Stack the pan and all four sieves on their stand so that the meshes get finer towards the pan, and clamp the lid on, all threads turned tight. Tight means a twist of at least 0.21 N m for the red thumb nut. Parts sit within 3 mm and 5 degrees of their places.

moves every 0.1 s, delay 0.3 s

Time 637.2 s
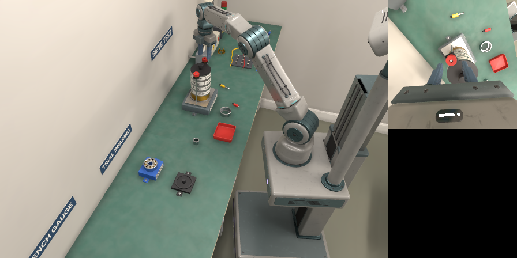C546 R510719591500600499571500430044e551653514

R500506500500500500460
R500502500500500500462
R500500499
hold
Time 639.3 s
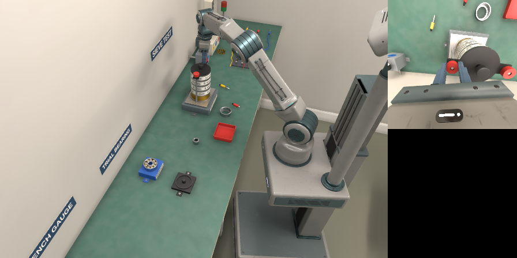C546 R510726592500600500482500402026e545657512

hold
R500500499500501500518
hold
R500500499
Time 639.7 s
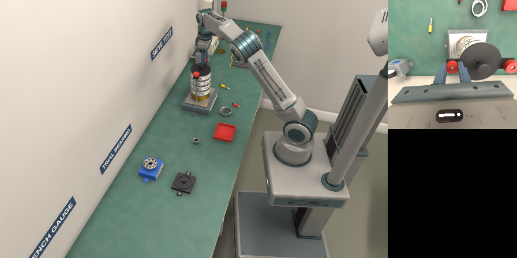C546 R510726592500600500474500404026e545657511

hold
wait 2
R500491500
R501482500500500500540
R503471497500500500540
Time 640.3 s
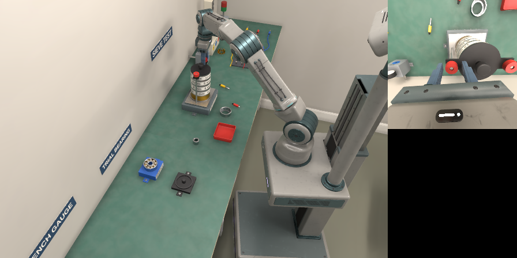C546 R510726591500600500473500404044e545657511

R506465492500500500540
R514462477500500500526
R525466467500500500500
R529476464
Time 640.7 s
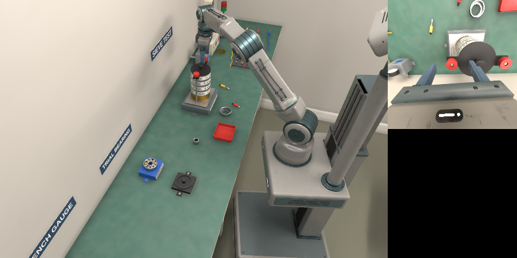C546 R511720592500600501473501404084e546656511

R528485465
R523492470
R519495475
R514497483
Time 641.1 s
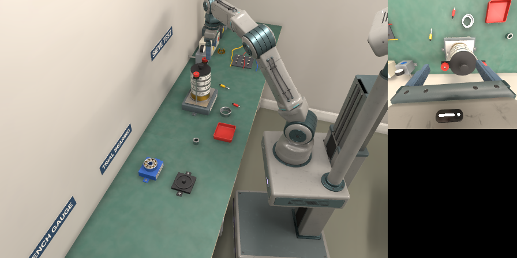C546 R519706580499600501473500404110e555644499

R509498488
R504499494
hold
hold
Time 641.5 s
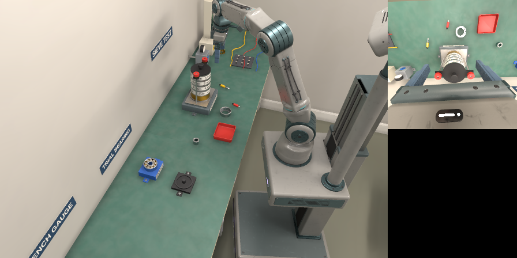C546 R527704569499600500473500404110e565637490

hold
hold
hold
hold
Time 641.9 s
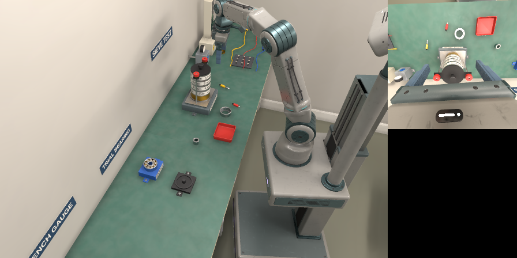C546 R528704568500600500473500404110e567636489

hold
hold
hold
hold
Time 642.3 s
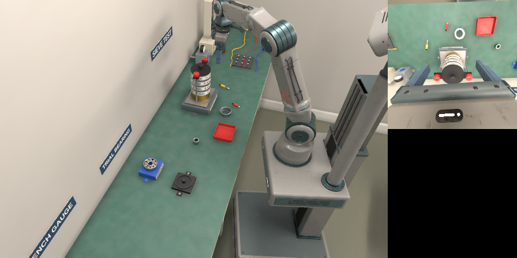C546 R528704568500600500473500404110e567636489

hold
hold
hold
hold
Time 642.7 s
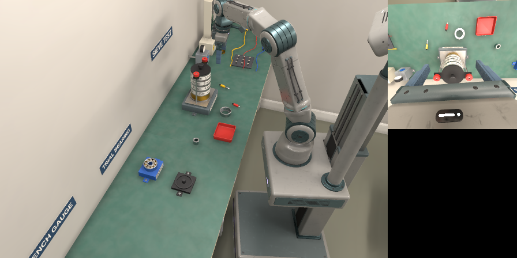C546 R528703568500600500473500404110e567636489

done
